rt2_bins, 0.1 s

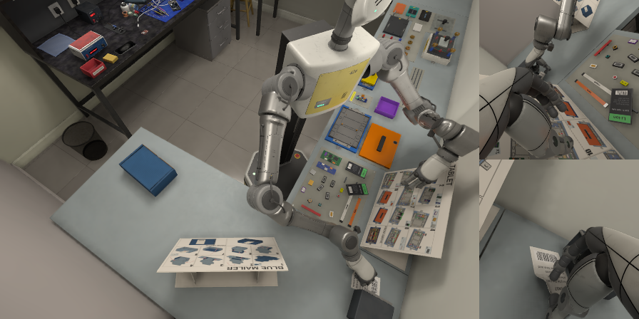R 746 -152 27, 23 6 -97, 94 24 24, 14, tips 15 23 121, 24 59 132, 6 47 81, -11 43 71. L 519 180 204, -2 1 -100, -37 93 1, 38, tips 14 -24 134, 26 -77 136, 7 -77 135, -11 -43 72. Base. Camera 595 -622 1092, -44 20 -87, 41 91 0

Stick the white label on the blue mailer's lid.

0 128 127 129 129 125 121 255 128 128 128 128 128 128 128 128 128 128 128 128 128 128 128 128 128 128 161 128 128 128 128 128 128 128 128 128 128 128 128 128 128 128
